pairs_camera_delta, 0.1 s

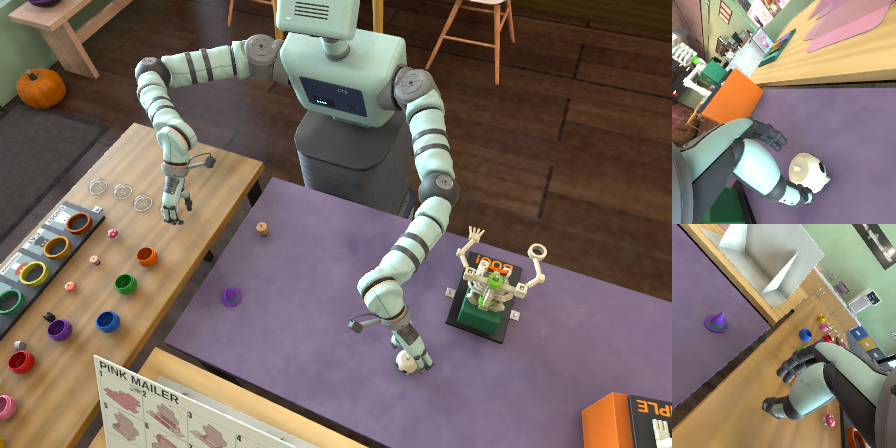R -393 -25 1199, 7 56 83, -40 77 -49, 31, tips 13 17 105, 18 61 105, 4 61 105. L 160 293 1026, 7 57 82, -71 -55 44, 63, tips 13 -2 104, 18 -77 105, 4 -77 105. Base. Camera 1098, -7 -56 -82

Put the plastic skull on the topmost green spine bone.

R: position x=+0 y=+0 z=+0 grip=+1 thumb thumb_x=+0 thumb_y=+0 thumb_z=+0 index index_x=+0 index_y=+0 index_z=+0 middle middle_x=+0 middle_y=+0 middle_z=-1 | L: position x=+0 y=+2 z=+4 grip=-1 thumb thumb_x=+0 thumb_y=+0 thumb_z=+0 index index_x=+0 index_y=+0 index_z=+0 middle middle_x=+0 middle_y=+0 middle_z=+0 | base forward=+0 left=+0 turn_left=+0.0
